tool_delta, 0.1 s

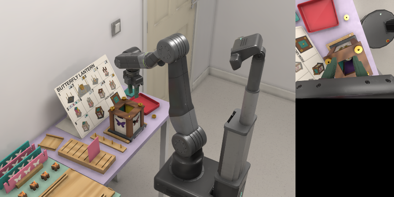R -66 1167 1641, 1 100 1, 62 0 -78, 40. Base. Camera 1378, 0 59 81, 100 -1 0

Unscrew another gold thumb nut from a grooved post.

R443489498500499554500 B500500500
